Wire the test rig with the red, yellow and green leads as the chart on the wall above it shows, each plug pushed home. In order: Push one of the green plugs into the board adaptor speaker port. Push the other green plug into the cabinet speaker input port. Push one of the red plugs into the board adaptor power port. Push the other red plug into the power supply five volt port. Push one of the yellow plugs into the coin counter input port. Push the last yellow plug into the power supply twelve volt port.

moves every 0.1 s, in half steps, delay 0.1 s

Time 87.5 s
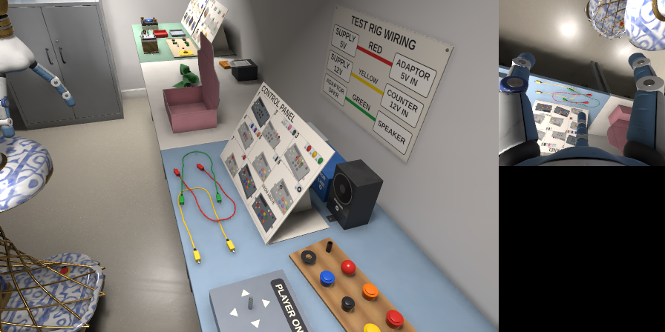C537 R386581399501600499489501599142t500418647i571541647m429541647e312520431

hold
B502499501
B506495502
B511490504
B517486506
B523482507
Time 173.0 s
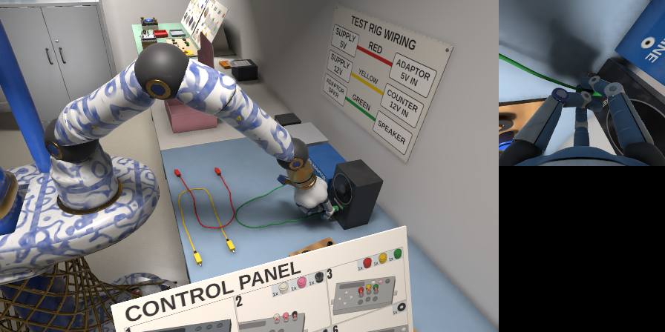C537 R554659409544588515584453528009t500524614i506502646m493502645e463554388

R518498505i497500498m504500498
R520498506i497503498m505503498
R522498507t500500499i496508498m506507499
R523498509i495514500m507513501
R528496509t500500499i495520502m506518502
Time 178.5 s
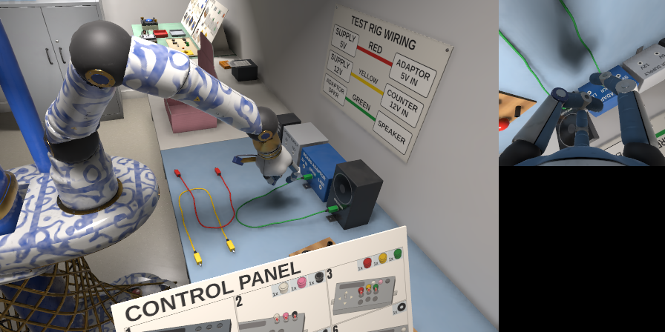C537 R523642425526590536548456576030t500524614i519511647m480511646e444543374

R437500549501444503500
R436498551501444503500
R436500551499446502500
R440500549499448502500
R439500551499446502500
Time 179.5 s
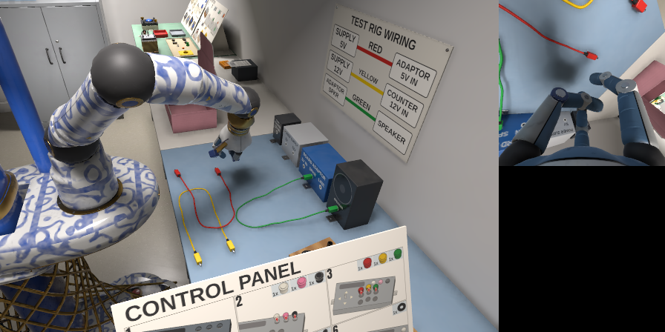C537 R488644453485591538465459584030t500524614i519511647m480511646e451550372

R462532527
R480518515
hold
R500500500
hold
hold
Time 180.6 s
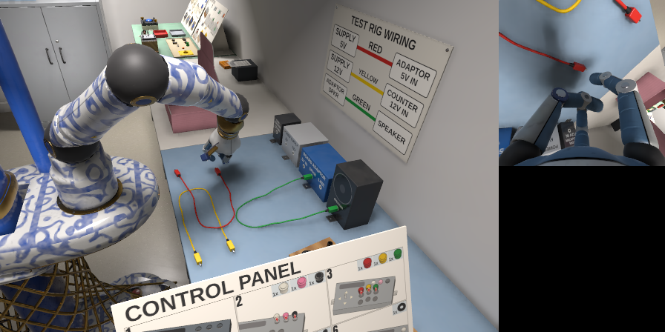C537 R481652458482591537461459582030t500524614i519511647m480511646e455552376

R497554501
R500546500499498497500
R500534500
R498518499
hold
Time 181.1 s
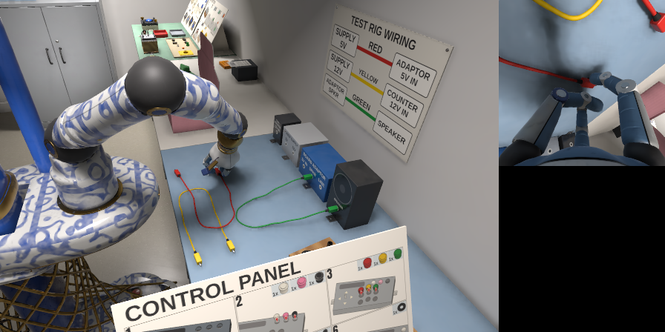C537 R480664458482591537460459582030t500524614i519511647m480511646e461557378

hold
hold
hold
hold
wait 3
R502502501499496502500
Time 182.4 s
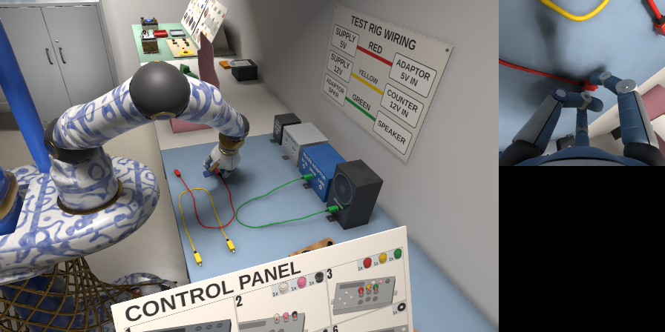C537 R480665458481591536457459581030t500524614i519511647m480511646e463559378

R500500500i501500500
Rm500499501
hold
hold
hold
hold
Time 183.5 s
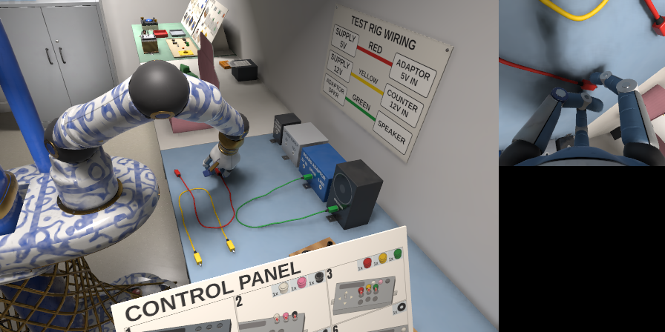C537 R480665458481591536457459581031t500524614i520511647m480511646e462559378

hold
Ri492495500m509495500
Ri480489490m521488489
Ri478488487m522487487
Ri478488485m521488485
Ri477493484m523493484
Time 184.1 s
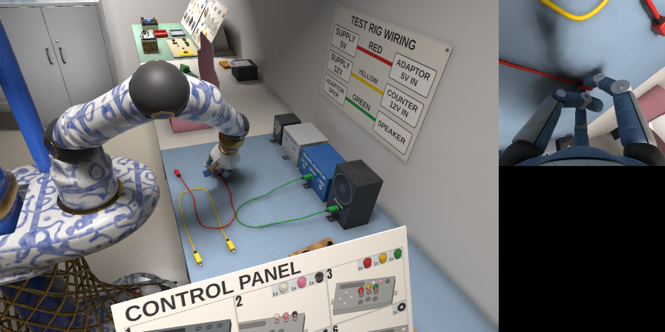C537 R480665458481591536457459581016t500524614i512503643m488502643e462559378

Ri475497484m524497484
Ri475499484
Ri475499485
Rt500500499
Ri476499485
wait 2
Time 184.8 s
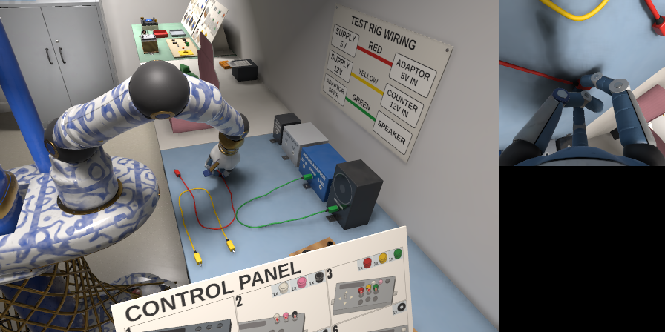C537 R480665458481591536457459581015t500524613i511500642m488499641e462559378

hold
R500478500
R500454500
R503434499500504500500
R510426500500510500500
R524440500502522501500
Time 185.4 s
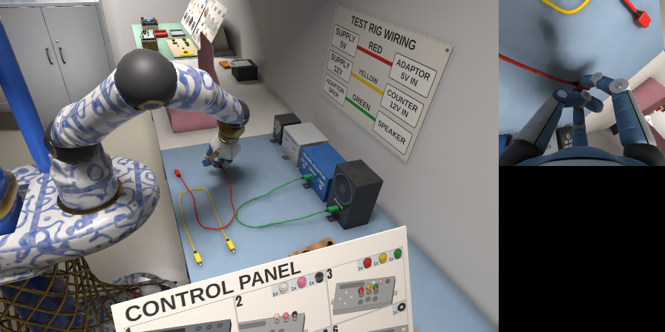C537 R481653458482591536459460582015t500524613i511500642m488499641e458554377

R540462498503536499500
R551478496503548499500
R555488497503554499500
R558492496503556499500
R557492495501554498500
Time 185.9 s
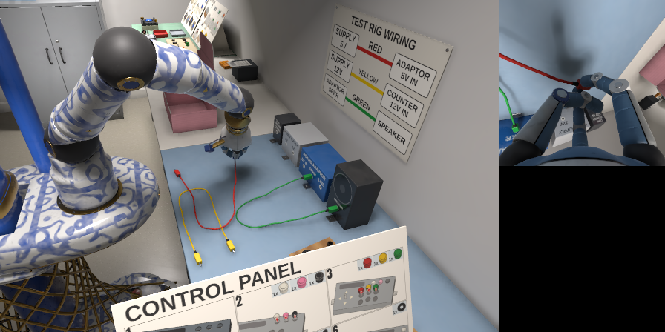C537 R494645457498591542495458590015t500524613i511500642m488499641e451546378

R557492495501554498500
R558492496501556498500
R557492495501554498500
R557492495501556498500
R557492498501556498500
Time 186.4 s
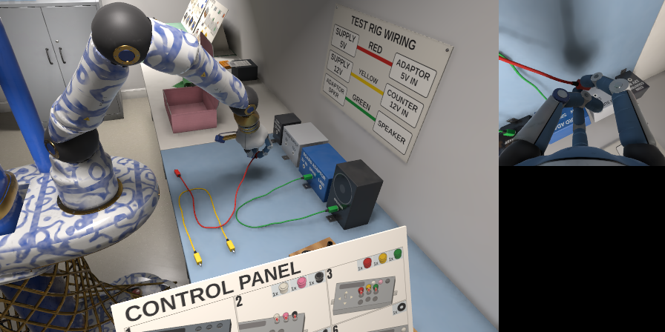C537 R510643456521590539540456580015t500524613i511500642m488499641e448539388

R557492498501554498500
R557492498499554497500
R557494498499556497500
R557494498501554498500
R557498495501552498500
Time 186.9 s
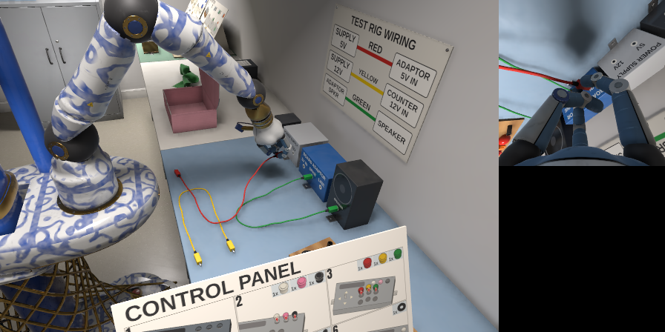C537 R527641455539589525575454548015t500524613i511500642m488499641e447535406

R554518491499538497500
R549538488499522497500
R542546485498512499500
R529542486
R513524492
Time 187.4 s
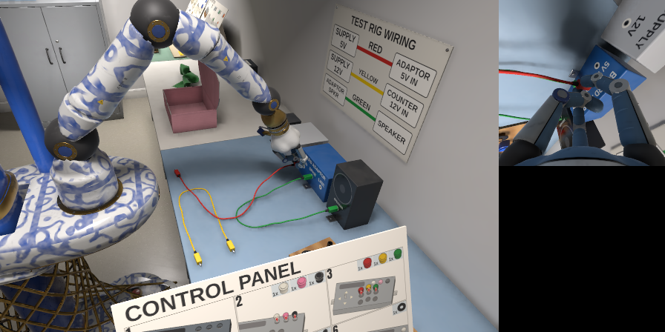C537 R541648452544588515584453527015t500524613i511500642m488499641e454541418

R503508495
hold
hold
hold
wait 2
R495508518500498500500
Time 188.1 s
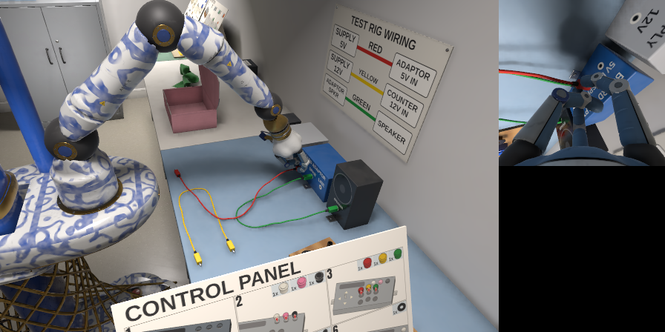C537 R542650451545588514584453527015t500524613i511500642m488499641e456543419

R491518535498496499500
R490522539
R489518534498498499500
R495510518500498500500
R498504506
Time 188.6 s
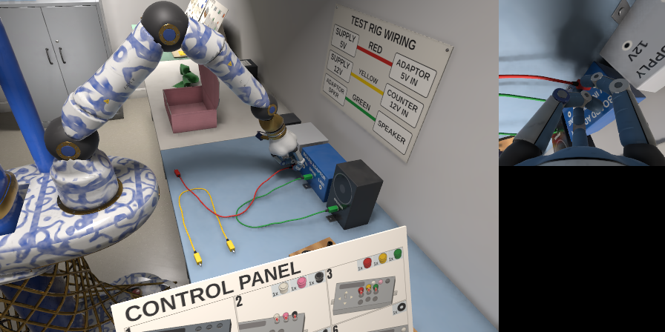C537 R540655459545588515583453530015t500524613i511500642m488499641e457545425

hold
hold
hold
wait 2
R503500499
R506500499
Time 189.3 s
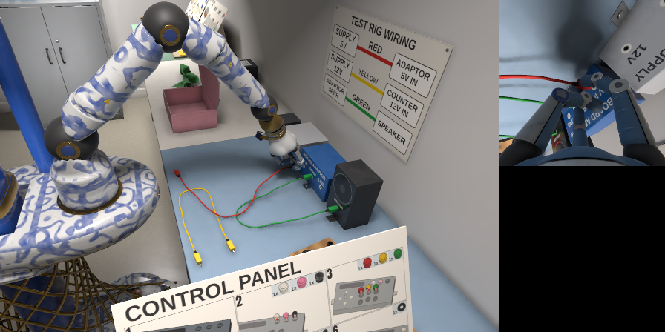C537 R540655459545588515583453530015t500524613i511500642m488499641e457545426

R508502498
R509504501
R507502500
R506500502
R508500503
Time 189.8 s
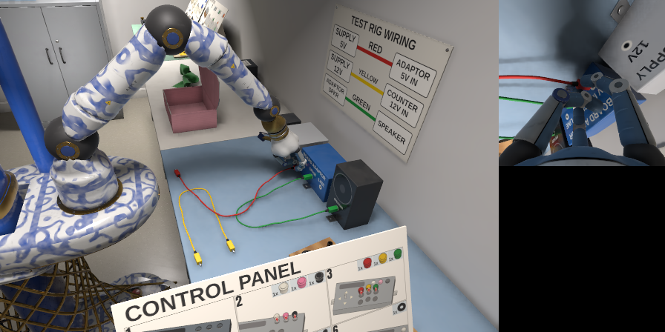C537 R542656459545588515583453530015t500524613i511499641m489499641e458547425

R508500503
R508500503
R511500502
R512502503
R512502503
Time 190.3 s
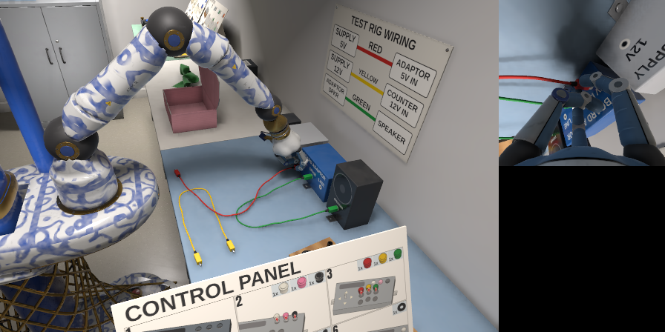C537 R543656460544588515583453530016t500524613i511498640m488497640e459547425

R512502503
R512502503
R514502505
R515502506
R500502500
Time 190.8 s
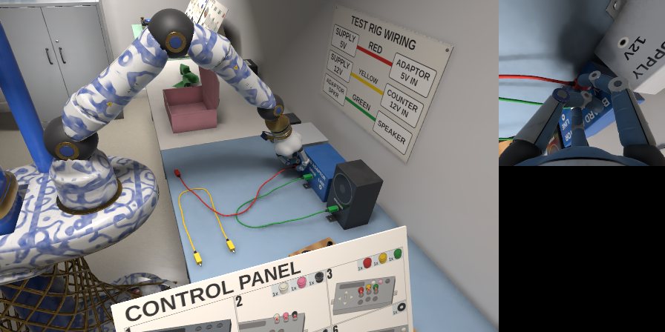C537 R544656460544588515583453530017t500524613i512495639m488494639e460548425

R498502499
hold
hold
hold
hold
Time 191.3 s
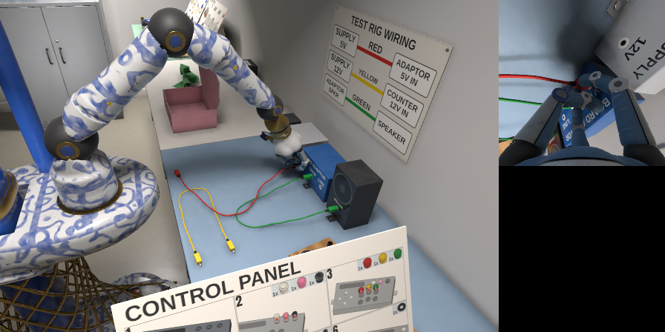C537 R544656460545588515583453530016t500524613i511497640m488495639e460548426

hold
Rt500500499i499504499m500504500
Ri510506498m489507499
Ri510506498m490506498
Rt500500501i511506498m489506498
Ri507507505m493508505
Rt500500502i499506506m501507506
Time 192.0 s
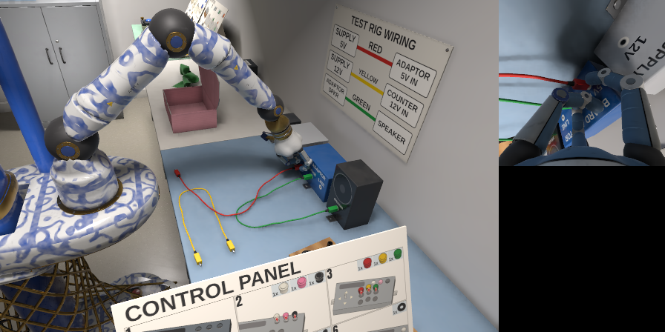C537 R544656460545588515583453530030t500524613i522503637m478502638e460548426

Ri494503505m506504505
Ri495503504m506503504
Rm510503503
Rm511503502
Ri500500501m509505503
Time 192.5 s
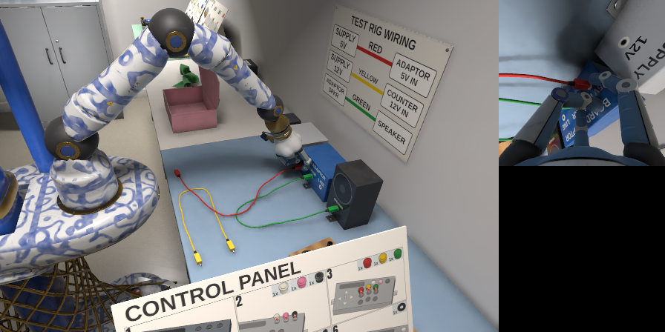C537 R544656460545588515583453530027t500524615i519510646m484509646e460548426

Rm502506502
Rm496506501
Rm490506499
Rm488504498
R501500498m487502498
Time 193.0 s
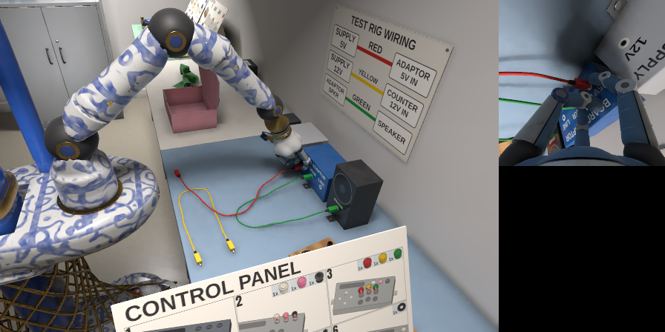C537 R544656460545588515583453530027t500524615i519510646m484510646e460548426

R487506494500502500500m487503498
R472512488m492503499
R465514488502502501500m503500501
R467514488502502501500i499500500m508499502
R478508493m509498502
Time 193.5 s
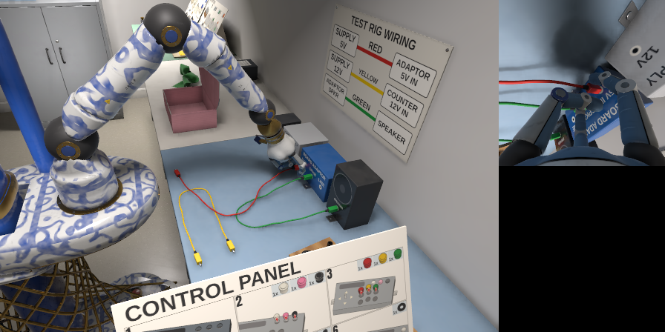C537 R538659458545588515584453528034t500524615i519510646m474512645e458546426

Rm506498501
Rm504499500
hold
Rm501500500
hold
Ri493496500m507496500
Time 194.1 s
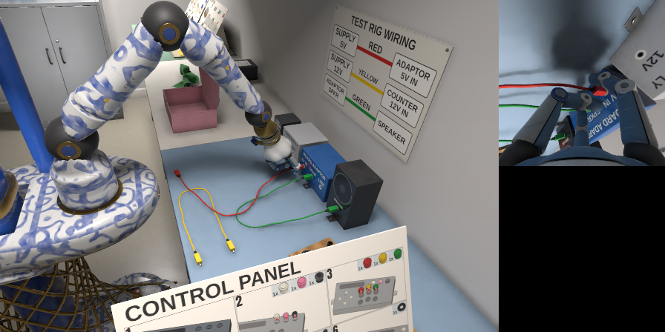C537 R536659457545588515584453528028t500524615i518510646m482511646e457545427

Ri486492498m514492498
hold
Rm509495498
hold
hold
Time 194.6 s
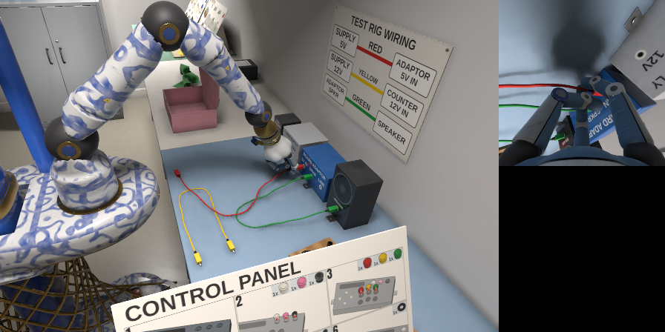C537 R536659457545588515584453528010t500524615i506503645m494503645e457545427

hold
Rt500500499
hold
Rt500500499
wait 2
R508498503t500500501
R515496506
R518496505
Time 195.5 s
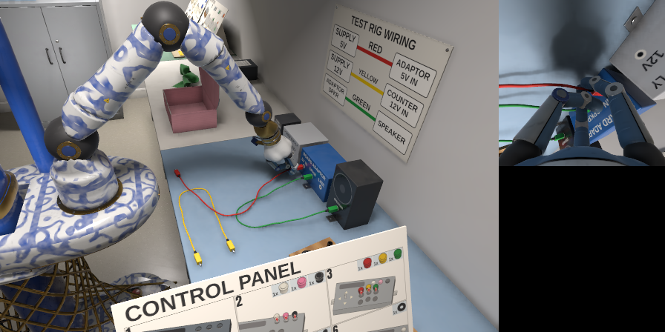C537 R536659457544588515584453528009t500524614i506502645m494502645e457545427

R515498506m502500499
R519498508i497502499m502501498
R523498509t500500499i496506500m503505499
R526498508i496512501m503511500
R526498508t500500499i495519502m504518502
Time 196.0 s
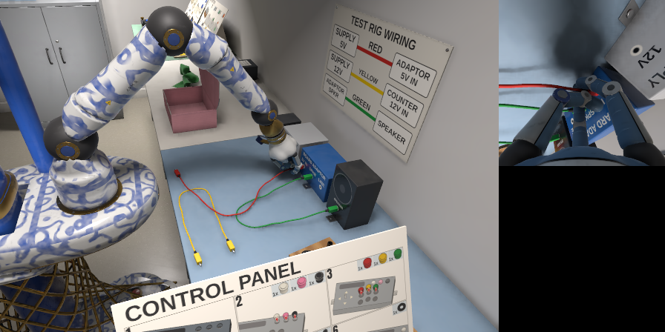C537 R540659459544589514584454528008t500524614i504496642m495496642e459548426

R528496509i497521504m503521504
R534496511i500523505m501523506
R534498511
R529498510
R517498507
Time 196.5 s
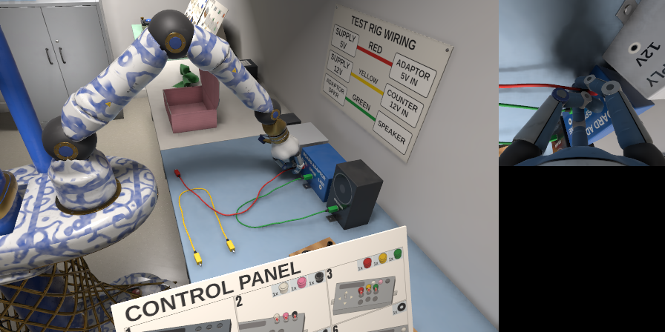C537 R542659459543589514584454528010t500524613i505494642m496494642e460549426

R505498503
R494500498
R488500497
R494498498t500500499i498500499m500500499
Ri498494497m499494497
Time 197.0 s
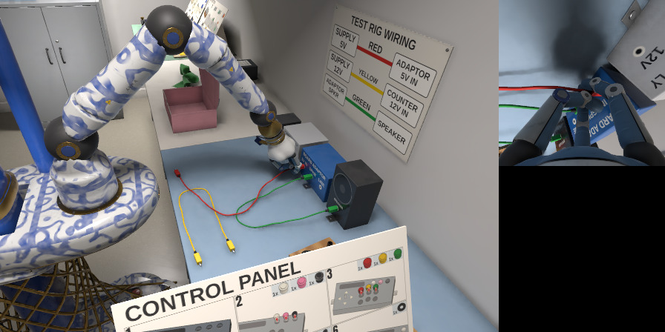C537 R538659458544589515584454528010t500524613i505507646m496507646e458547427

Ri497488495m500488495
Rt500500501i495489494m501489495
Rt500500502i495493495m501498499
Ri498502500m502504501
Ri499506502m503507502
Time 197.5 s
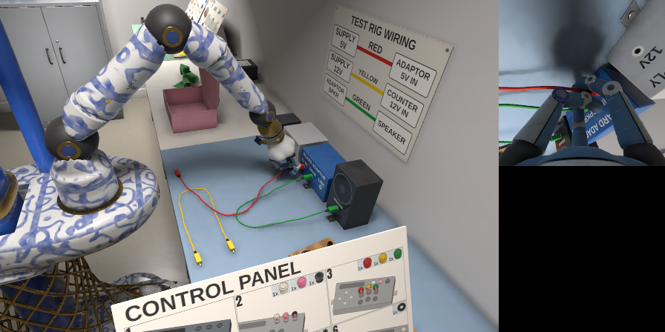C537 R539659458545588515584453528010t500524613i504495642m494495642e458546427

R497500501i499506502m503505501
Ri498504500
Rt500500499
hold
hold
Ri513509502m487509501
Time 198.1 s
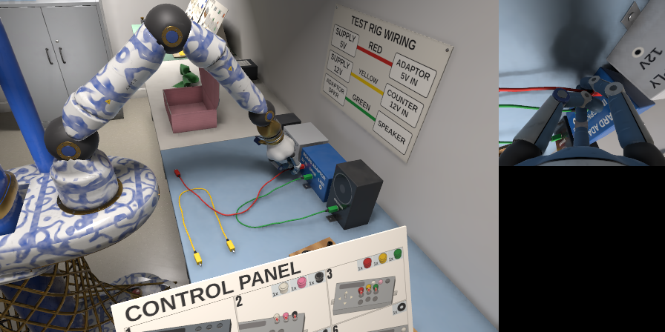C537 R538659458545588515584453528009t500524613i506502645m493502645e458546427

hold
Rt500500501i511508501
hold
Ri502502500
hold
hold
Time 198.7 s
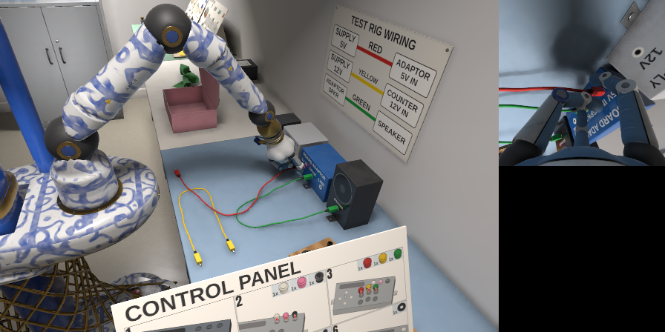C537 R538659458545588515584453528030t500524614i519511646m480511646e458546427

hold
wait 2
R491480496
R480460494
R468442490500498500500
R457432488500494500500
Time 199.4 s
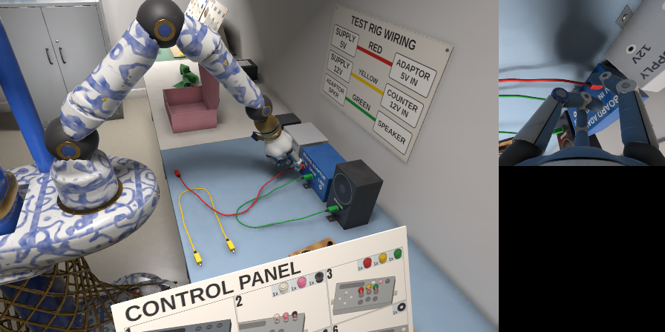C537 R535653457545588515583453528030t500524614i519511646m480511646e455543425

R445442489499482502500
R435462492501468503500
R428482495499456504500
R426494496499448504500
R422500498499446504500
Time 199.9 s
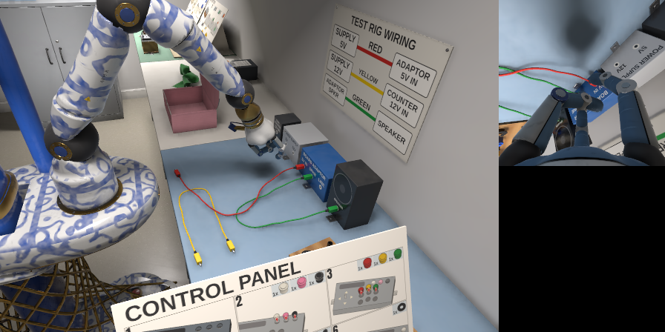C537 R518642455538589525573454550030t500524614i519511646m480511646e443532411

R422498498499444504500
R423498499501446506500
R423498499501444506500
R423498499499444504500
R421498499499444504500
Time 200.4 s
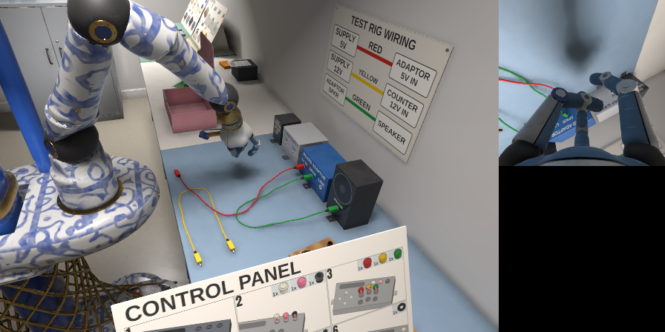C537 R496642455519591538540457581030t500524614i519511646m480511646e439532392

R421498499501444506500
R423498499501444506500e505526443
R423500499499444504500
R425500500499446504500
R422500500499444504500
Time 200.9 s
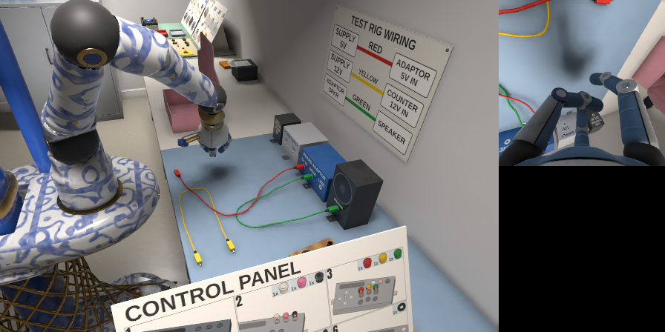C537 R474643455495591540496460591030t500524614i519511646m480511646e438537378

R422500500499446504500
R425510500499456504500
R427522501501468503500
R438530502501484503500
R452532499
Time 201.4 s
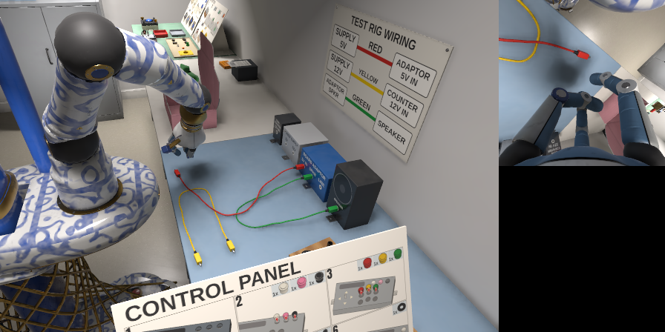C537 R453646455477591534462460583030t500524614i519511646m480511646e440540374

R474520499
hold
hold
hold
hold
hold
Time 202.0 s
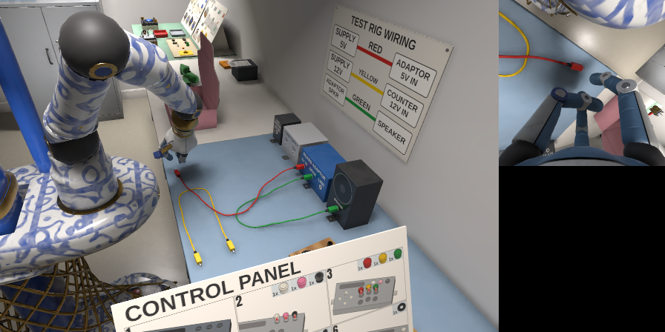C537 R448650454476591534462459583030t500524614i519511646m480511646e441540375

hold
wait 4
R502500501
R502500501500498500500
hold
hold
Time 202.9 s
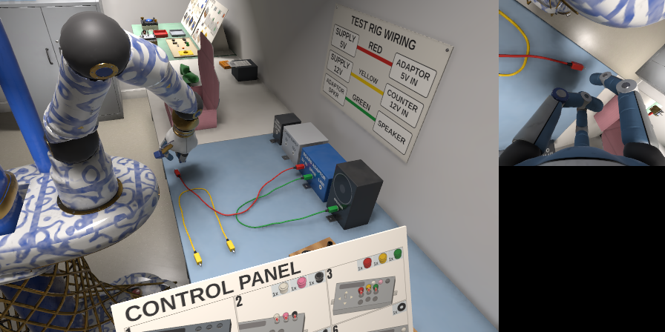C537 R448650455476591533461459583030t500524614i519511646m480511646e441540375

R498516499500498500500
R498536496500494500500
R499550497500492500500
R498556499498494499500
R498546499
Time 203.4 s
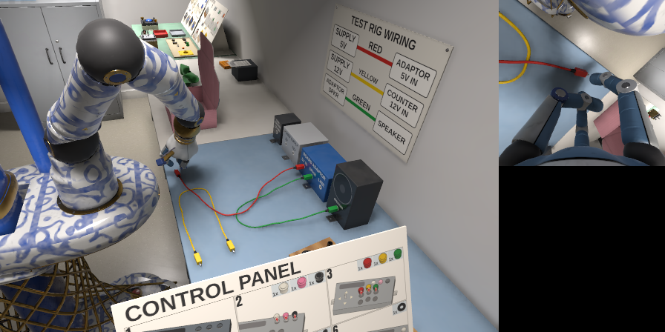C537 R448657454474591533458459581030t500524614i519511646m480511646e447544377

R498532499
R501516498
hold
R500500500
hold
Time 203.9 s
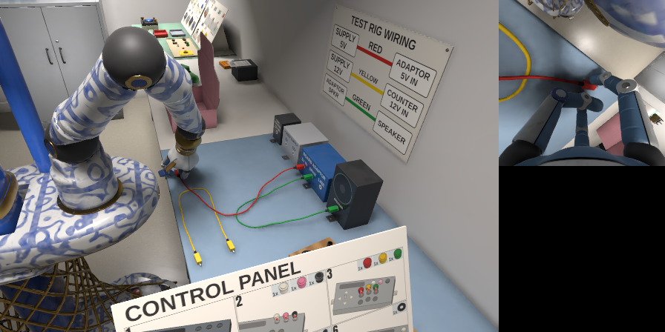C537 R448664454474591532457460581030t500524614i519511646m480511646e453546381

hold
hold
hold
Ri491494500m509495500
Ri479488489m521488489
Ri478487486m522487486
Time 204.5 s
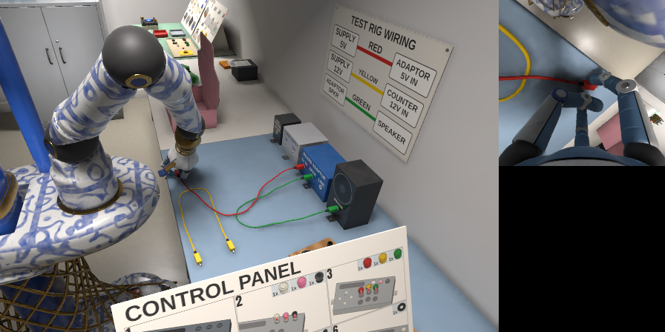C537 R448664454475591532457460581028t500524614i518510647m482510647e453546381

Ri479488485m521488485
Ri477493484m523493484
Ri474499483m525497483
Ri474501484m525499484
hold
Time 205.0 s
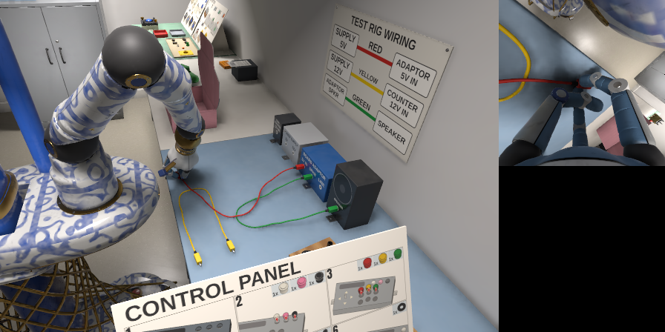C537 R448664454475591532457460581015t500524614i511498641m488500642e453546381

Rm525497484
hold
hold
R500478500
R502452501
